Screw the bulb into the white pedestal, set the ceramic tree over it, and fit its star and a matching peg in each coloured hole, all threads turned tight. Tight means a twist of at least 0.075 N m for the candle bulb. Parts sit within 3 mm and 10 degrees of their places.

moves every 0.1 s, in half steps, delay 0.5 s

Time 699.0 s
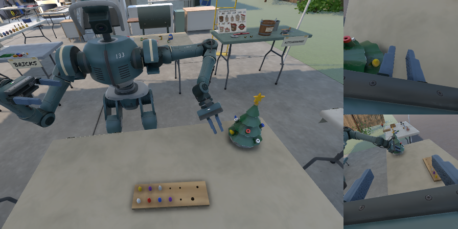C541 R389572369599513498498497400110e325632404 L545641373534568435412547502021e550582474

L399512446499506517500e480532417
L399512446499506517500e476530419
L401510445498506519500e469530421
L402510446498504519500e464532424
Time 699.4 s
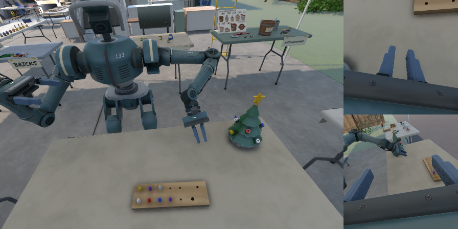C541 R389572369599513498498497400110e325632404 L524644361523571433406535505021e549590457

L399510446498504519500e458532425
L399510446499506517500e456528428
L399508446499506517500
L399508446498506519500
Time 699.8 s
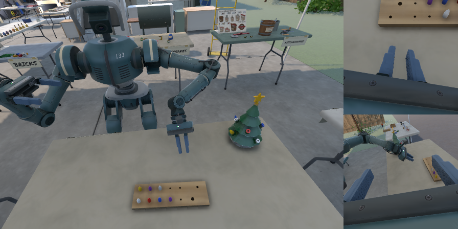C541 R389572369599513498498497400110e325632404 L500646347509572431403521509021e544597440

L411508454497506516500
L431506462498504512500
L455504476498502509500
hold
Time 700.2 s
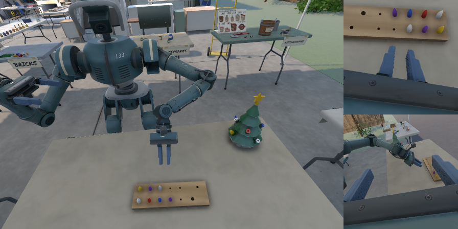C541 R389572369599513498498497400110e325632404 L482648337499572430401510512021e535604424

L498500499
hold
hold
hold
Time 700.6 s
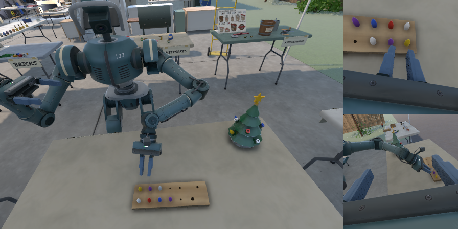C541 R389572369599513498498497400110e325632404 L465650327489570430401500515021e525608415

L497518487
L495534475
L493538471
L493528474
L493520477
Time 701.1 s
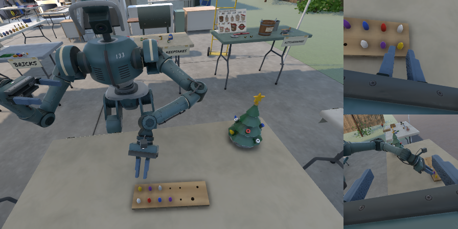C541 R389572369599513498498497400110e325632404 L464650326488570429401499515021e525609415

L496516479
L497508487
hold
L500498500
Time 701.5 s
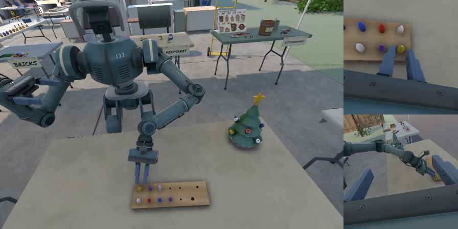C541 R389572369599513498498497400110e325632404 L463656321488570429401499516021e521612412

hold
L500500500498500499478
L500500500
hold
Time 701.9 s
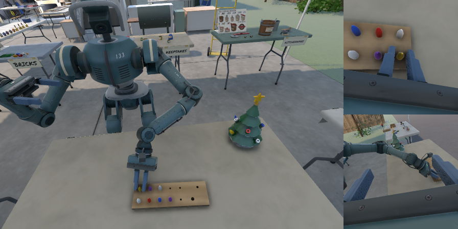C541 R389572369599513498498497400110e325632404 L462658318488570429401500516021e519613411

hold
L500496500
L500482500
L504464501502498501500e508478496
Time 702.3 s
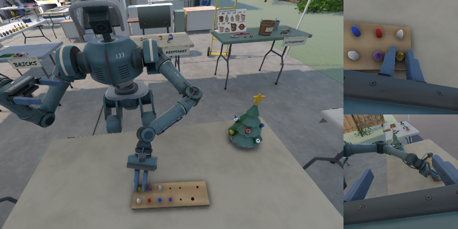C541 R389572369599513498498497400110e325632404 L462658318489569429401500516012e519613411

L518448512499488504500e521476506
L538440526495476509500e534482522
L563452546494468513500e549494545
L583470563494466513500e560494562
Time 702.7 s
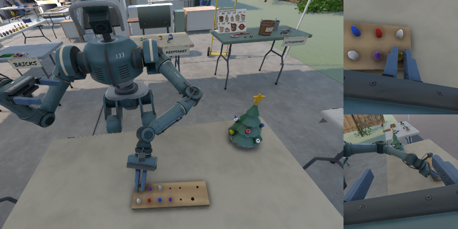C541 R389572369599513498498497400110e325632404 L462657318489569429401500516011e519612411

L591480569494468513500
L592480570494466513500
L592478570494466513500
L591480572494468511500
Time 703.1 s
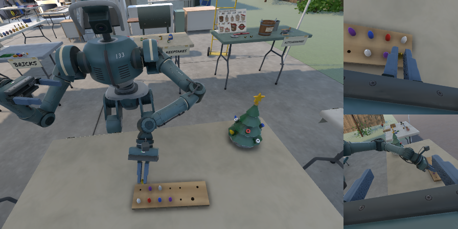C541 R389572369599513498498497400110e325632404 L469646324495567426400494501011e526608416

L593480573494468511500
L593480573494466513500e540458587
L592480570494466513500e534446585
L592480570494468513500
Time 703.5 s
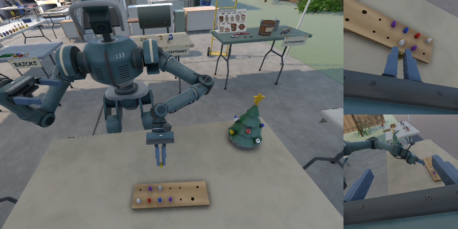C541 R389572369599513498498497400110e325632404 L488641339507563423404484478011e539606432

L592480567496468512500
L595480567496466512500
L595482564494466513500
L597482564494468513500
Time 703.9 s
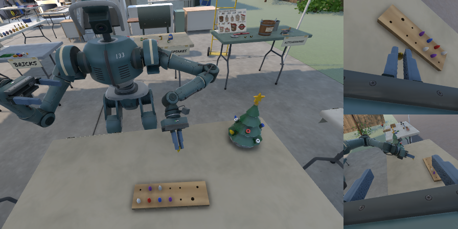C541 R389572369599513498498497400110e325632404 L508637355520561423414474456011e547597451

L599480562494468513500
L600480558496466512500
L604482556496466512500
L604482553494468513500
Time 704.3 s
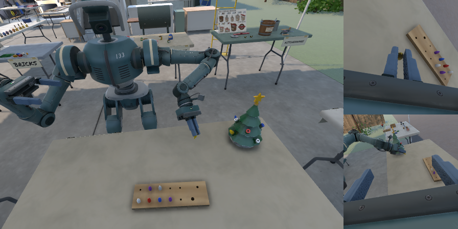C541 R389572369599513498498497400110e325632404 L530632371534560428432462437011e550584470

L605480552494466513500
L606480550496466512500
L606482548496468512500
L604482546493468512500
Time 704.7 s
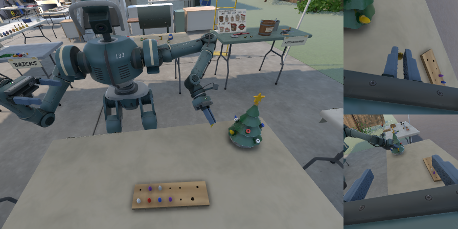C541 R389572369599513498498497400110e325632404 L548628382544560434450455426011e547570485

L586484537494472511500
L564488526496480507500
L535494513
L513498506500496500500
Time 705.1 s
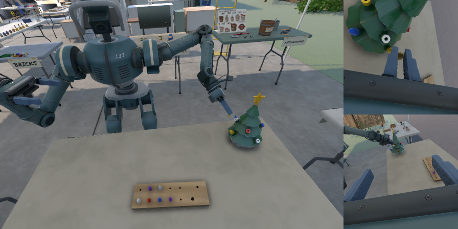C541 R389572369599513498498497400110e325632404 L574624395554563444477446419011e542563495

hold
hold
hold
hold
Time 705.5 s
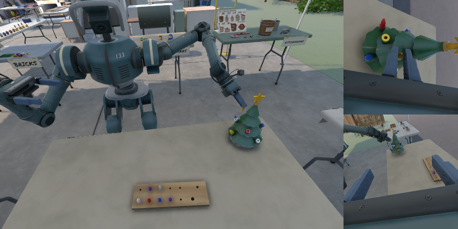C541 R389572369599513498498497400110e325632404 L585621400558564449490443418011e540561497

L525516510
L550530520500498503500
L552538519
L535534511
L516520503
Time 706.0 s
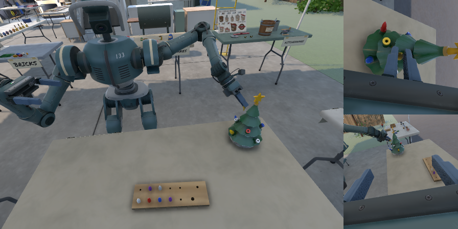C541 R389572369599513498498497400110e325632404 L585621400558564449490444418011e541562497

L506508499
hold
hold
hold
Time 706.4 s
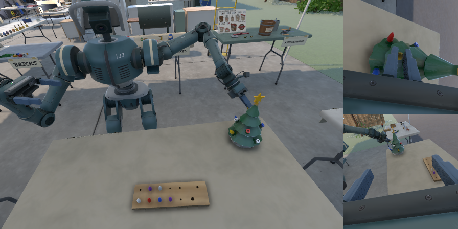C541 R389572369599513498498497400110e325632404 L594629404558564450491444418011e541563496

hold
L498502499500498500500
L498506496
L497510495
L498510496
L498508496
L499508494
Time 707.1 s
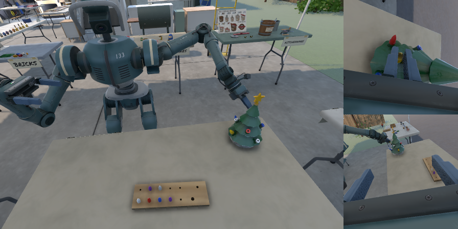C541 R389572369599513498498497400110e325632404 L595629404558564450491444418011e542563496

L499508494
L498506496
L498506496
hold
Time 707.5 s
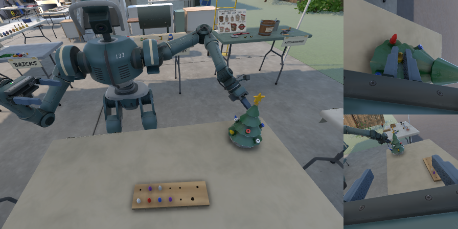C541 R389572369599513498498497400110e325632404 L594631403558564450492444418011e543565495

hold
hold
L498504499500500500510
hold
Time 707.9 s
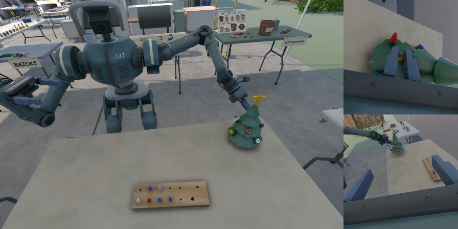C541 R389572369599513498498497400110e325632404 L594632402558564450492444418011e543566494

hold
hold
L496488507
L491470521
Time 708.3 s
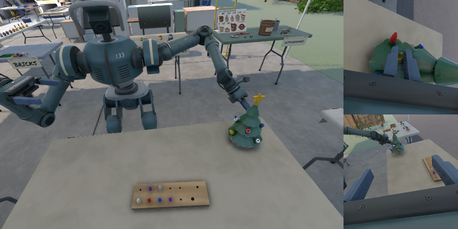C541 R389572369599513498498497400110e325632404 L594633402559564450492444418020e543566494

L469462516501508498500
L437472492504518493500
L411488466504528488500
L403496452504532488500
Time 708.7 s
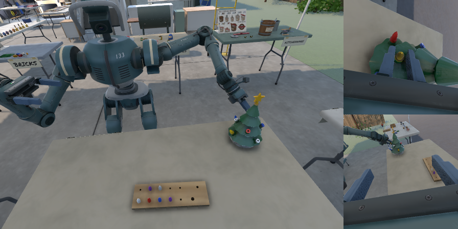C541 R389572369599513498498497400110e325632404 L593631402558564450492444418021e543566494

L399500446506534487500
L398502445506534487500
L398504445506534487500
L399506443506534487500
